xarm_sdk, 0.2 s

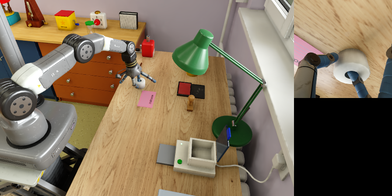R 314 498 35, 19 12 -98, 0 99 12, 26, tips 0 -20 123, 96 0 109, 0 20 123, -96 0 108. Camera 546 -418 751, -15 74 -66, 98 19 0
arm.set_servo_cartesian([313.8, 497.7, 34.7, 172.8, 10.7, 178.6])
arm.set_gripper_position(178)
arm.move_thumb(0.0, -19.5, 123.3)
arm.move_index(95.7, 0.0, 109.1)
arm.move_middle(0.0, 20.2, 123.4)
arm.move_ring(-96.0, 0.0, 108.3)

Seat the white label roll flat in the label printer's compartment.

arm.set_servo_cartesian([317.1, 498.5, 34.7, 172.8, 10.6, 178.5])
arm.set_gripper_position(110)
arm.move_thumb(0.0, -15.4, 123.3)
arm.move_index(96.7, 0.0, 108.5)
arm.move_middle(0.0, 14.2, 123.4)
arm.move_ring(-96.0, 0.0, 108.2)
